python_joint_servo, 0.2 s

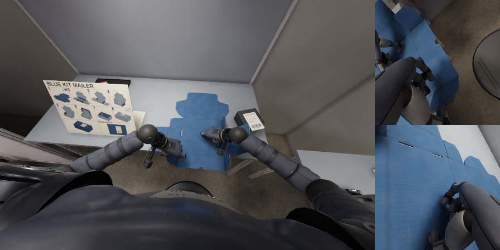R joints 25 37 -60 104 44 -49 -7, 425 -66 0, 1 0 -100, 50 87 0, 30, tips 16 16 107, 16 78 108, 6 43 75, -10 40 66, -21 40 60. L joints 6 40 -41 127 48 -77 -32, 293 116 48, -1 16 -99, -8 98 16, 30, tips 16 -16 107, 16 -78 107, 6 -43 74, -10 -40 66, -21 -39 60. Torso joints 754. Base. Camera 115 11 670, 51 8 -86, 16 -99 0
right.servo_j([0.444, 0.639, -1.042, 1.812, 0.765, -0.859, -0.122])
right.gripper.move(0.030)
right.move_thumb(0.016, 0.016, 0.107)
right.move_index(0.016, 0.078, 0.108)
right.move_middle(0.006, 0.043, 0.075)
right.move_ring(-0.010, 0.040, 0.066)
right.move_little(-0.021, 0.040, 0.060)
left.servo_j([0.098, 0.707, -0.720, 2.225, 0.840, -1.338, -0.559])
left.gripper.move(0.030)
left.move_thumb(0.016, -0.016, 0.107)
left.move_index(0.016, -0.078, 0.107)
left.move_middle(0.006, -0.043, 0.074)
left.move_ring(-0.010, -0.040, 0.066)
left.move_little(-0.021, -0.039, 0.060)
torso.move(0.754)
base.move(0.000, 0.000, 0.000)

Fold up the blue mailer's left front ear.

right.servo_j([0.441, 0.636, -1.045, 1.803, 0.765, -0.855, -0.123])
right.gripper.move(0.031)
right.move_thumb(0.017, 0.015, 0.107)
right.move_index(0.015, 0.079, 0.108)
right.move_middle(0.006, 0.044, 0.074)
left.servo_j([0.044, 0.777, -0.654, 2.222, 0.943, -1.237, -0.635])
left.gripper.move(0.028)
left.move_thumb(0.015, -0.018, 0.106)
left.move_index(0.016, -0.079, 0.107)
left.move_middle(0.006, -0.043, 0.073)
torso.move(0.753)
